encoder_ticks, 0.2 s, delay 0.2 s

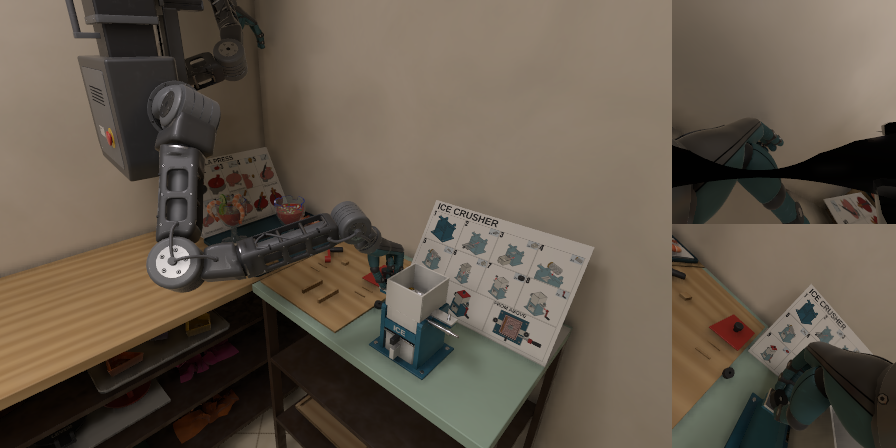R joints -31 27 40 115 49 -61 -28, 355 -561 1017, 7 -17 -98, 100 7 6, 17, tips 11 27 124, 23 59 125, 8 60 125, -10 43 56. L joints 103 -20 53 87 -64 -115 -54, 532 393 1544, 0 0 -100, -100 0 0, 96, tips 15 12 123, 21 -106 124, 4 -106 125, -13 -107 122. Torso joints 616. Base. Camera -262 -1113 1551, 57 70 -42, 77 -63 0
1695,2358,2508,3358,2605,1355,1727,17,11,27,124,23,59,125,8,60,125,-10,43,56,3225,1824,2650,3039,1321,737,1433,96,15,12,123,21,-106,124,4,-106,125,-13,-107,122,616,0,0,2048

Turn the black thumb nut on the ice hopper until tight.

1695,2355,2507,3361,2598,1354,1736,4,12,26,124,23,60,125,7,61,125,-10,42,56,3225,1824,2650,3039,1321,737,1432,96,15,12,123,21,-106,124,4,-106,125,-13,-107,122,616,0,0,2048
